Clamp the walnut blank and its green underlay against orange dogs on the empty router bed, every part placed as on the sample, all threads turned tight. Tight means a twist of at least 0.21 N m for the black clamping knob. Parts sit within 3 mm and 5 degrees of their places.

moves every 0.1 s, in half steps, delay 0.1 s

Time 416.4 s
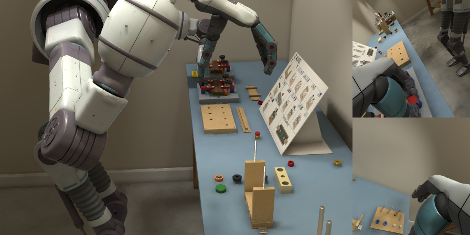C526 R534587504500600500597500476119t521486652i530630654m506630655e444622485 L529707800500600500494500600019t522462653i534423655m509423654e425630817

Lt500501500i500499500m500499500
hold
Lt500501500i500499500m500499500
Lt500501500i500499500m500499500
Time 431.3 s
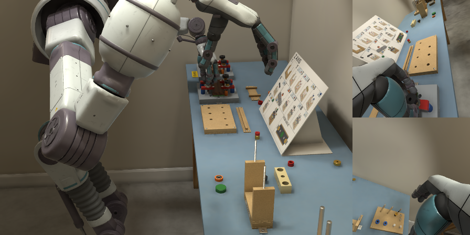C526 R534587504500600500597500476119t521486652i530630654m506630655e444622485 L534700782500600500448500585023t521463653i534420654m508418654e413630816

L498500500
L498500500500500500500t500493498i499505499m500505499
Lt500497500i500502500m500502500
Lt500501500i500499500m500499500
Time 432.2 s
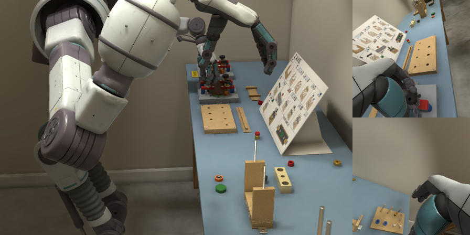C526 R534587504500600500597500476119t521486652i530630654m506630655e444622485 L533700782500600500448500585029t521465653i534417654m508415655e413630817

Lm500495500
Li500498500m501498500
L502502498m501501500
L507504491m500502500
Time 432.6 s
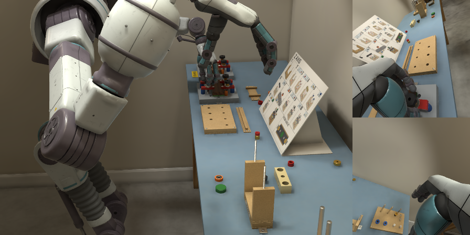C526 R534587504500600500597500476119t521486652i530630654m506630655e444622485 L533700782500600500448500585037t521470653i534414655m509412655e413630816

L516506481
L532504483m500501500
L543502488
L544502478t500495499
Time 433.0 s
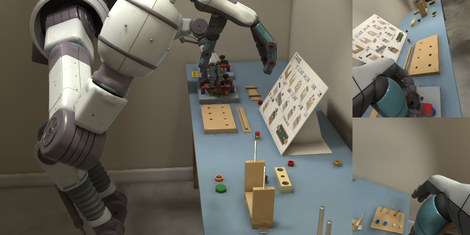C526 R534587504500600500597500476119t521486652i530630654m506630655e444622485 L538701779500600500448500585045t521479654i534414655m509413655e419633816

L536502461t500490499
L513502447t503488499
L489500447t506487499
L467498467t507492499
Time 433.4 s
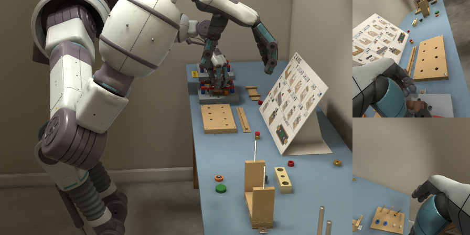C526 R535587504500600500597500476119t521486652i530630654m506630655e444622485 L543701771499600500448500586035t518468653i534414655m509413655e423636815

L453500489
L456502518t502503500
L466504539t500505501
L489502549t498507501
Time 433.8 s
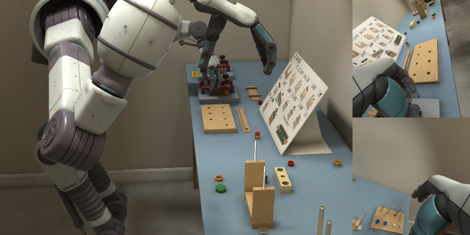C526 R534587504500600500597500476119t521486652i530630654m506630655e444622485 L534701772500600500448500585030t526463652i534414655m509413655e415631816

L511502549t495509502
L535500534t492509501
L549500515t489505501
L550502485t489498499e545518494
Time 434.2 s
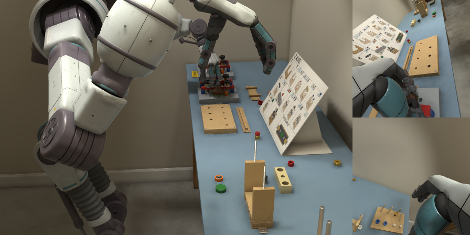C526 R534587504500600500597500476119t521486652i530630654m506630655e444622485 L538701779500600500447500585047t523480654i534414655m509413655e418632816

L540502462t493492499
L515500449t498489499
L491498451t503489499
L467498467t507491499
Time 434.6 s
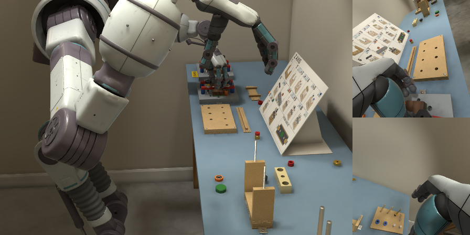C526 R535587504500600500597500476119t521486652i530630654m506630655e444622485 L543701771500600500448500585038t512471652i534414655m509413655e423635815

L453500489t509495500
L454502518t509500501
L466504539t507505502
L487504549t504509502
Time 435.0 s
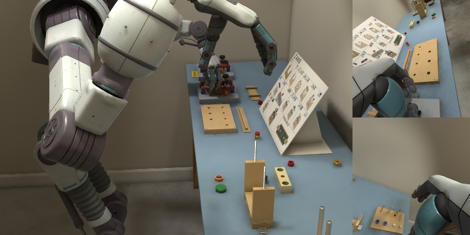C526 R534587503500600501597500476119t521486652i530630654m506630655e444622485 L534701772500600500448500585026t525460651i534414655m509413655e416629817

L511504551t499512502
L535502535t495511502
L549502513t492509501
L550502485t491501500
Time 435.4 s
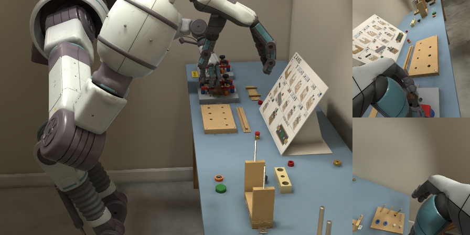C526 R534587504500600500597500476119t521486652i530630654m506630655e444622485 L538701779500600500447500585047t528481655i534414655m509413655e419631817

L540502462t491493499
L517500449t494487499
L491498449t501483499e498498500
L467498465t507485499e477476510
